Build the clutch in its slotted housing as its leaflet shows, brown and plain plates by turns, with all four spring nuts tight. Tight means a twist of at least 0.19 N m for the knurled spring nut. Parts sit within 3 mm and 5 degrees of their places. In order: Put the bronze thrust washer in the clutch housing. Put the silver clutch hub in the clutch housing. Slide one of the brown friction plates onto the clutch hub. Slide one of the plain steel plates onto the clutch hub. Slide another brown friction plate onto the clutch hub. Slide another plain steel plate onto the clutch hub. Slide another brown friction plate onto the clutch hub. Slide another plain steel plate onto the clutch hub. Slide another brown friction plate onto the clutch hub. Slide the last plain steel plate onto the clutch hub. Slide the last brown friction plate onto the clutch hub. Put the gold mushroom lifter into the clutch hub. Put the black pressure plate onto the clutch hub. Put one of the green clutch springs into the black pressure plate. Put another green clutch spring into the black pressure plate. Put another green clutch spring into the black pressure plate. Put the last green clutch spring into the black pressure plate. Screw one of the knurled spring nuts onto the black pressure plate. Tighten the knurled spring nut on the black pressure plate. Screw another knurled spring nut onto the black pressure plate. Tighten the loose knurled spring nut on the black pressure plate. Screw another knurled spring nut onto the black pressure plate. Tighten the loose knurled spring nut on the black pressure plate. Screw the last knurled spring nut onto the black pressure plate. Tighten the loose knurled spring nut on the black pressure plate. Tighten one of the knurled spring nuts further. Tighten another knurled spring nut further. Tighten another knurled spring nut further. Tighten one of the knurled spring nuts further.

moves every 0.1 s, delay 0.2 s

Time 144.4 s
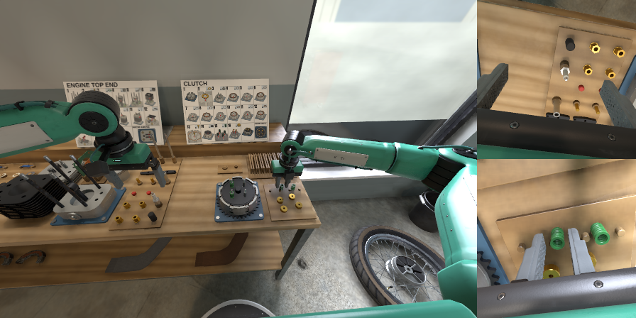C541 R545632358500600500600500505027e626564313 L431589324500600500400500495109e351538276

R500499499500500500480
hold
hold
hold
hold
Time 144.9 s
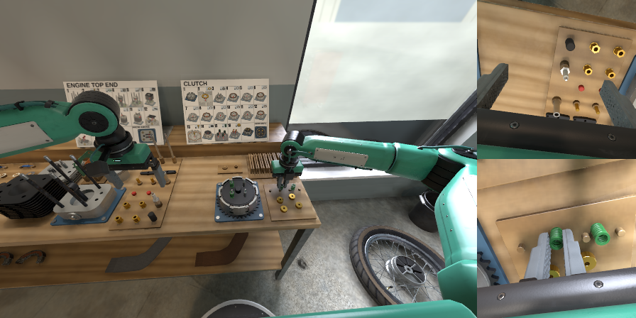C541 R545632358500600500600500505015e626564313 L431589324500600500400500495109e351538276

hold
R501488499
R500475498
R499462498e501481501
R497454498
R487456494
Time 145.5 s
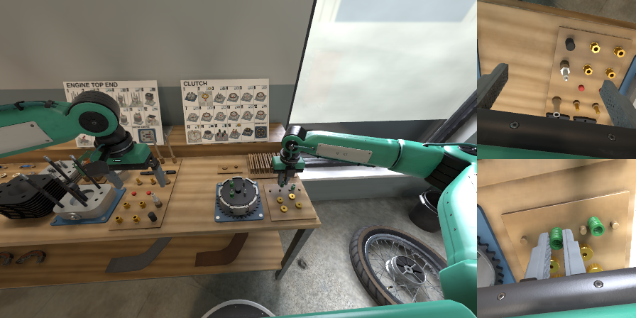C541 R544622357500600500600500505015e626560312 L431589324500600500400500495109e351538276

R475464488
R465476483
R458489480
R455496479
R455498478e466495520
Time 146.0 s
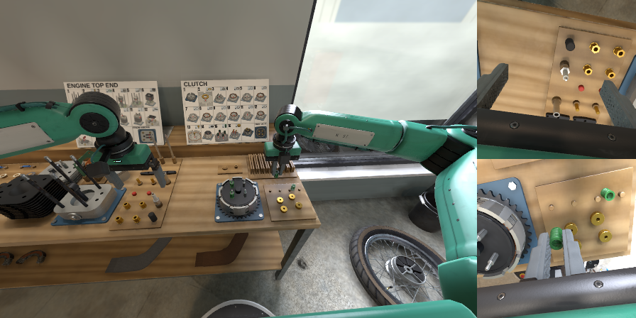C541 R527607350500600500600500505015e618553319 L431589324500600500400500495109e351538276

R456500478
R458500480
R468502484
R481504490
R492503495
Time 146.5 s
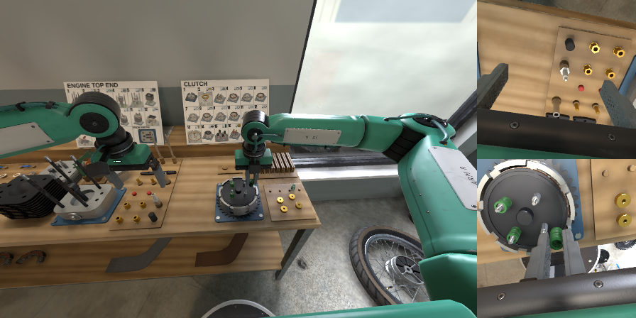C541 R508607340501600500600499505015e600551328 L431589324500600500400500495109e352538276

hold
R501499499
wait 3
R502500499
hold
hold
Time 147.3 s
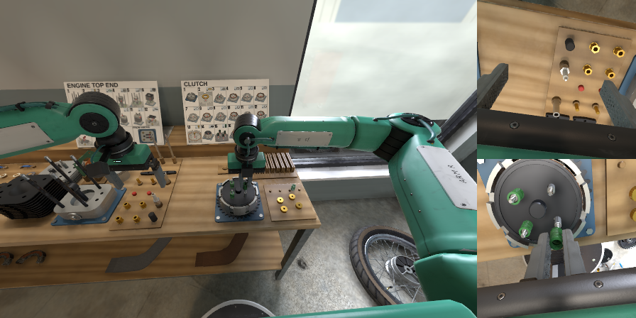C541 R505608339500600500600500505015e598552329 L431589324500600500400500495109e351538276

hold
R501502499
R501506499
R501512499
R501517499
R501519499
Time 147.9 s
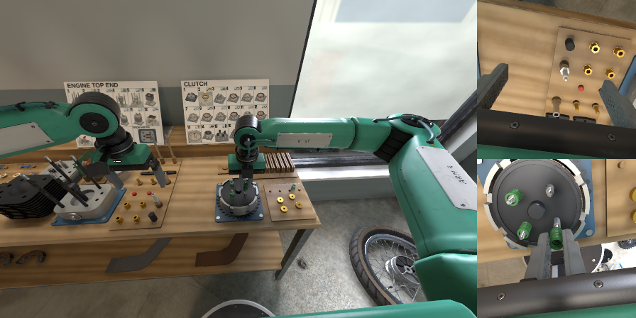C541 R506610339500600500600500505015e599553329 L431589324500600500400500495109e351538276

R501517499
R501512500
R501507499
R501503499
hold
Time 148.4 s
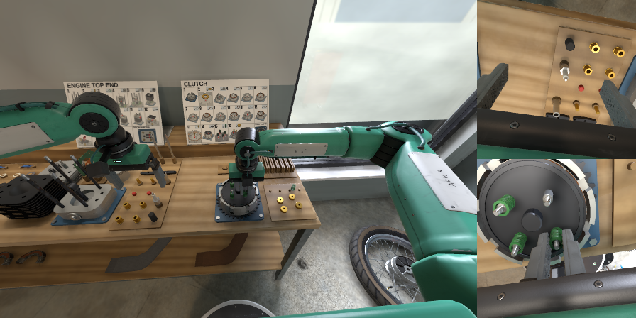C541 R506619339500600500600500505015e599558329 L431589324500600500400500495109e351538276

hold
R501499499500500500514
R501499499500500500510
hold
hold
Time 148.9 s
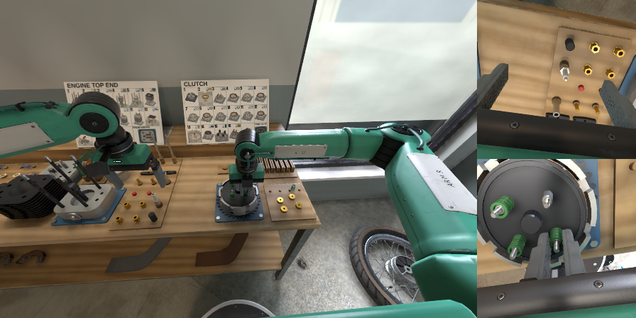C541 R506620339500600500600500505025e599558329 L431589324500600500400500495109e351538276

R500497500
R500489499
R503481500501500500503
R515477504
R528478508
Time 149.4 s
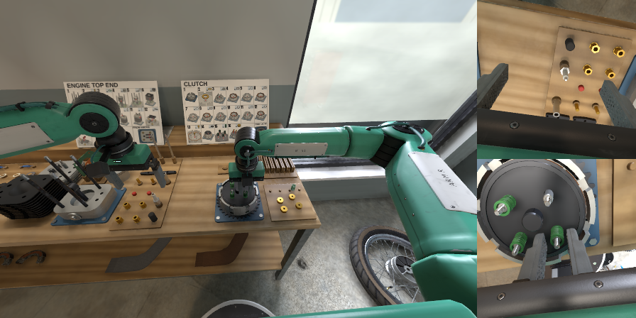C541 R506615340500600500600500505028e599556329 L431589324500600500400500495109e351538276

R540487512
R546495514e538497480
R549499516
R548499516
R548500516
